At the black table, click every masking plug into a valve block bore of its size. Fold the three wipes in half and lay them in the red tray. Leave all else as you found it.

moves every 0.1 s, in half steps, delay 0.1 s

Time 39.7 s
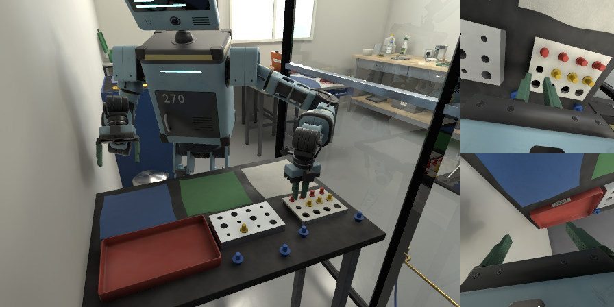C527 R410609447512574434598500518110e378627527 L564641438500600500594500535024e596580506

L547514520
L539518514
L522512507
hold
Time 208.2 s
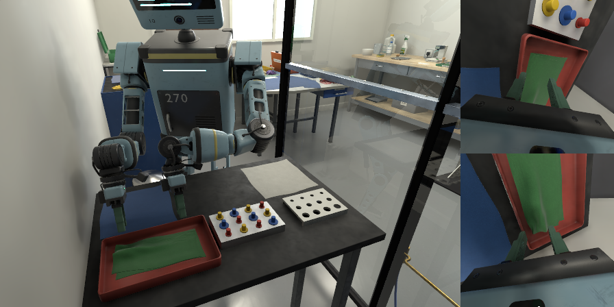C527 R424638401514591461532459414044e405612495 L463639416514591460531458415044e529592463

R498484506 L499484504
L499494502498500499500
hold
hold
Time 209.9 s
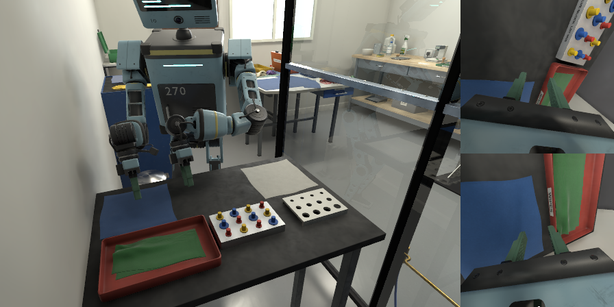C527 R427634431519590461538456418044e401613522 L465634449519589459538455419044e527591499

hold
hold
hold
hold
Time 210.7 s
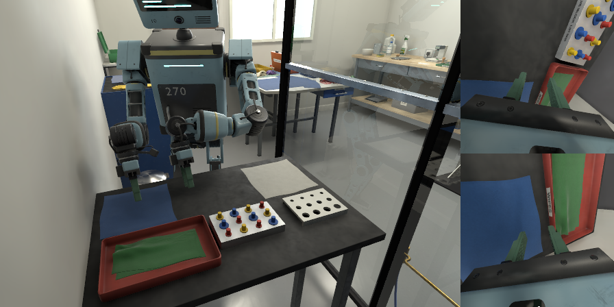C527 R427634430519590461538457418044e401613522 L466635448519590460538456419044e527591499

R467516516509502504500 L469516510511502505500
R463518519511502505500 L464516510513502506500
R459520521513504506500 L461518512514502507500
R455522523514504507500 L458520512516504508500
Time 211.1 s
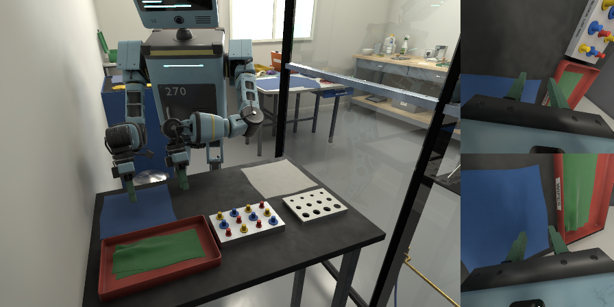C527 R421637433515593467538463415044e398614522 L460638450515593466538463415044e522592499

R453524523516504508500 L454522515517504507500
R453524523517504507500 L451522515517504507500
R457526521517502507500 L452524513516502508500
R466528518517502507500 L457526514516502508500
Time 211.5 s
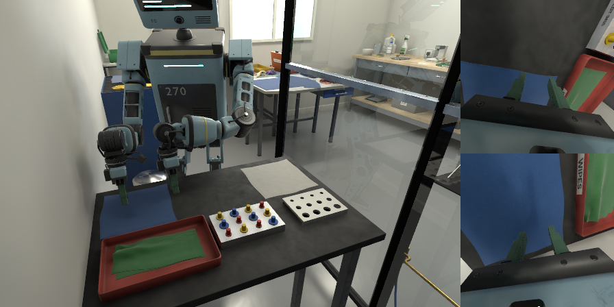C527 R411642438509597477537475410044e394614523 L450642453509597478537476410044e514593499

R474528514517504507500 L468530512517504507500
R482526509517504507500 L474532509517504507500
R486526507515502506500 L478530507515504506500
R486524507514502505500 L479526505513504506500
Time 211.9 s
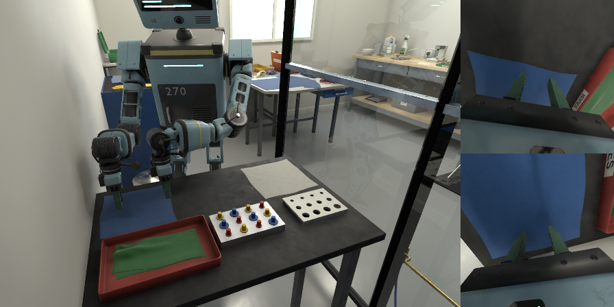C527 R405648441504599489536489407044e392613521 L442649455504599490536490407044e506594501

R486520507512502503500 L484524506511502505500
R489516505511502502500 L487520505509502504500
R495508504506502502500 L492510504
L497502501502500501500
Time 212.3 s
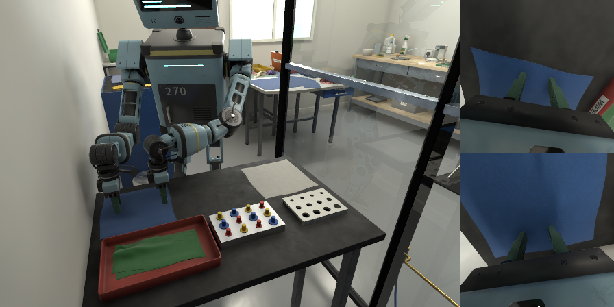C527 R402653443501600499535499406044e392611519 L439654456500600499535499406044e501594502

L500500500
hold
hold
hold
R501508496502498501500 L501508498501500498500
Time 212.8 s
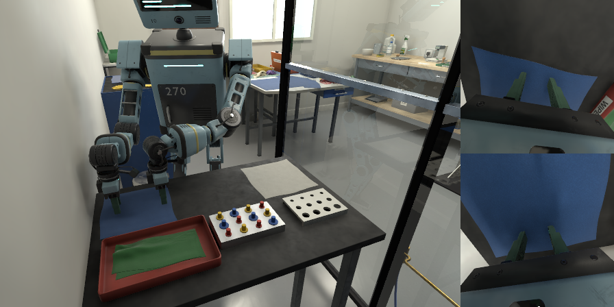C527 R402653443500600500534500406044e392611518 L438654457500600500535500406044e501594502

R502516494 L502514497
R501516496 L499514497
R500512500 L500510500
hold
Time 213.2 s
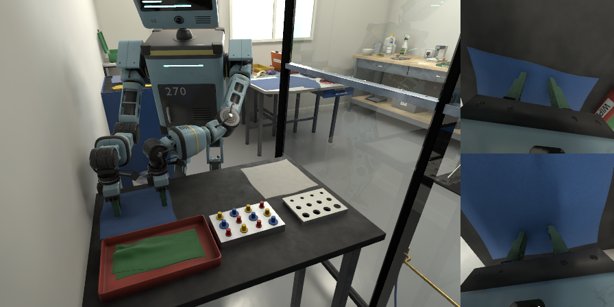C527 R402655442500600501535501406044e392610518 L438656456500600500535500406044e499594502

hold
hold
hold
R500504500 L500504500
R500506500 L500506500
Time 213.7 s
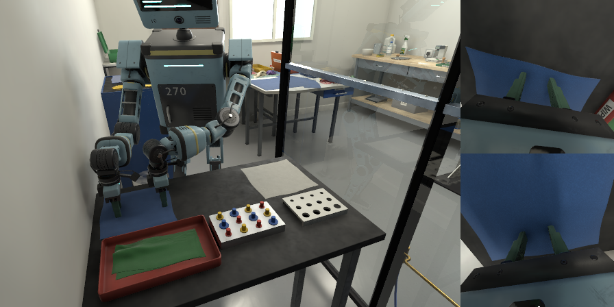C527 R402656442500600500535500406044e392610518 L438657456500600500535500406044e499594503

R500508500 L500508500
R500508500
R500510500
hold
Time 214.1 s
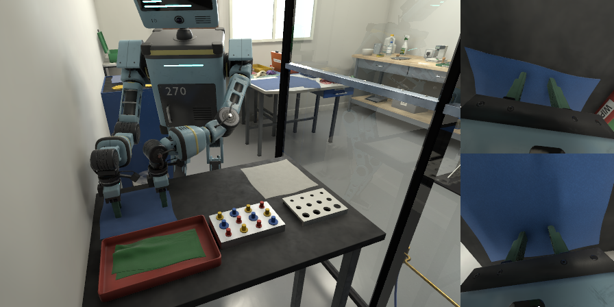C527 R402657442500600500535500406044e392610518 L438657456501600500535499406044e499594503

hold
R500508500502500501494 L500506500502500501494
hold
hold
R499506502
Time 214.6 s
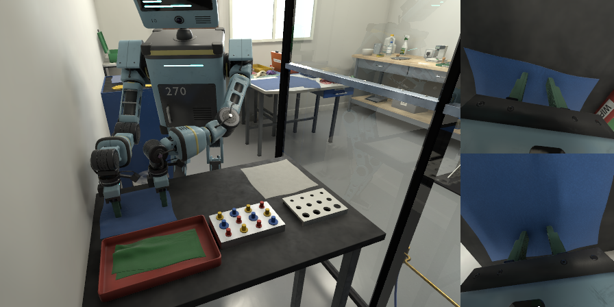C527 R402657442499600500535500406038e392610518 L439657456500600499535499406038e499594503

R499506502501500498495 L499506502503500499495
hold
R499506502502500501495 L498504503502500501495
hold
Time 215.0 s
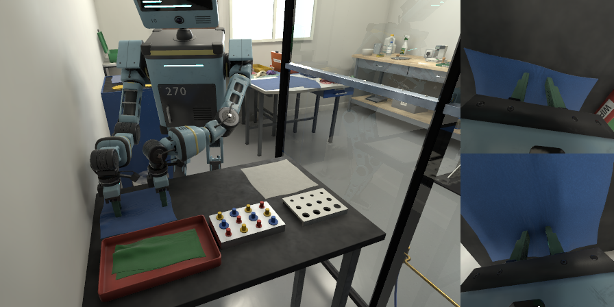C527 R402657442500600500535500406029e392610518 L439657456501600500535499406029e499594503

R499506502502500501495 L499506502502500501495
hold
R499506502501500498494 L498506503502500501494
R499508502
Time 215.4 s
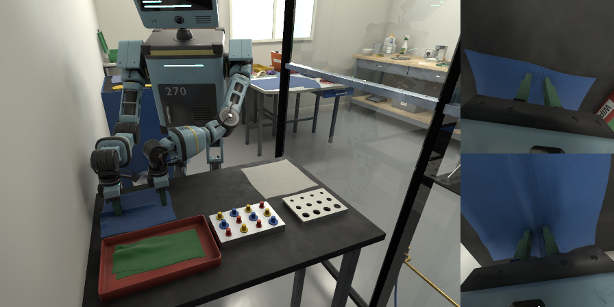C527 R402657442500600500535500406019e392610518 L438657456500600500535499406019e499594503

R499508502502500501495 L499506504502500501495
hold
R498508503502500501495 L499506502501500498496
R498506503
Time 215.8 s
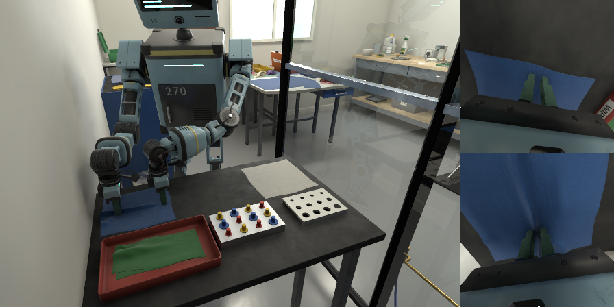C527 R402657441500600500535500406009e392610518 L438657456500600500535500406010e499594503

L499508502502500501497
R498508503 L499506502502500501500
L501506503502500501506
hold
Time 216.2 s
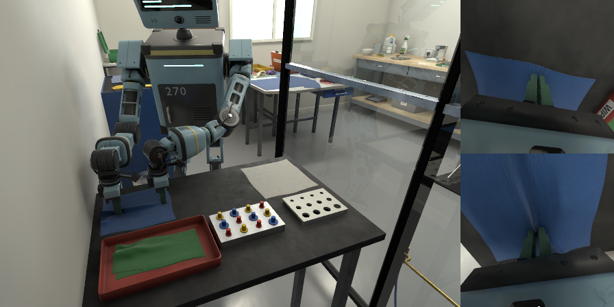C527 R402657442500600500535500406008e392610518 L438657456500600500535500406004e499594503

hold
L501508498500500500497
hold
hold
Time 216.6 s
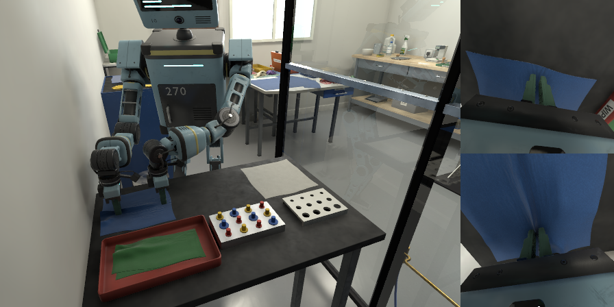C527 R402657442500600500535500406008e392610518 L438657456500600500535500406004e499594503

R498510503 L501506503501500498506
hold
R498508503503500499497 L501506498500500500497
hold
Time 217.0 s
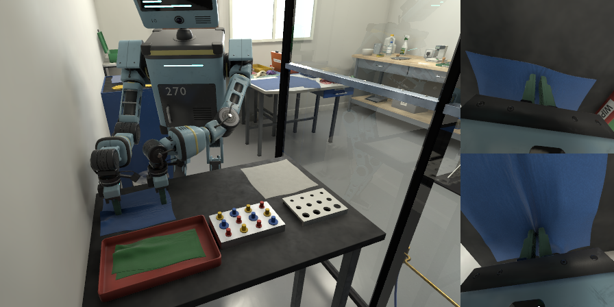C527 R402657442500600500535500406007e392610518 L438657456501600500534500406009e499594503

R499508502500502500505 L500508500
L500508500501500498504
R499508502502500501497 L500506500503500499497
L500506500502500501500
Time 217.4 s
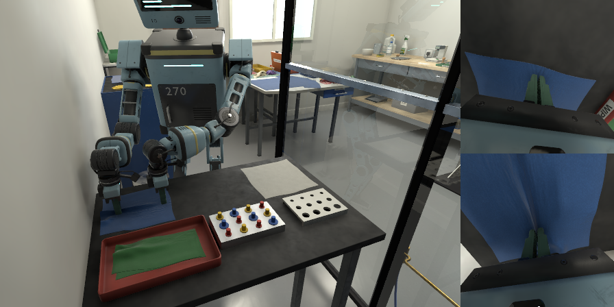C527 R402657442500600499535499406004e392610518 L438657456501600500534500406003e499594503

hold
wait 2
R499508502500500500504 L501508503
hold
hold
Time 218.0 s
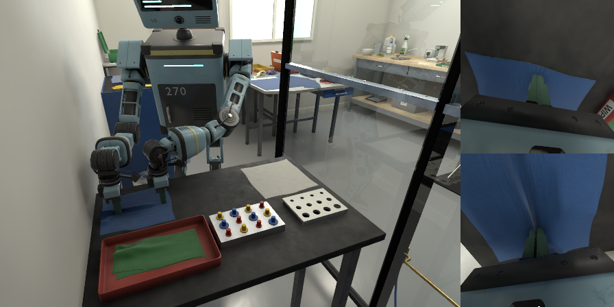C527 R402657442500600500535500406002e392610518 L438657456500600500534500406000e499594503

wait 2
L500496500
L501492503500500500540
L497492501500500500540
L496494502501500498540
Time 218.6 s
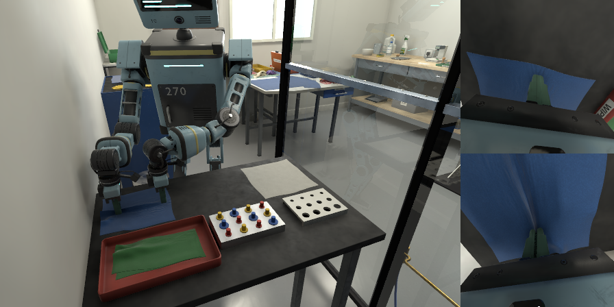C527 R402657442500600500535500406002e392610518 L438656456500600500534500406002e500594503

L494496501500500500540
L494500501
L497502501
L497500501
